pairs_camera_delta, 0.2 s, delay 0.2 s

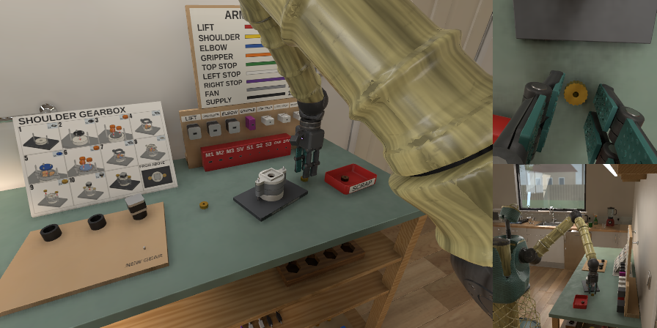R 202 17 798, 3 88 46, -41 -41 81, 32. Camera 1263, -3 -88 -47

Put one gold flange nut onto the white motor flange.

position x=+0 y=+23 z=+11 rotation rx=+0.1 ry=+0.0 rz=+0.0
